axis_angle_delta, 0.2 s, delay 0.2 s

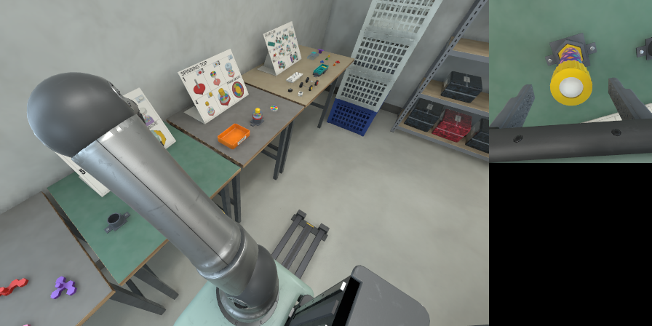R 539 -81 988, 0 0 -100, 19 98 0, 90. Base. Camera -19 88 1537, 41 -52 -75, -79 -62 0

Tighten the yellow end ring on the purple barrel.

position: -3.3 0.5 4.3; rotation: 0.05 -0.03 1.00 0.5; gripper: 11.0
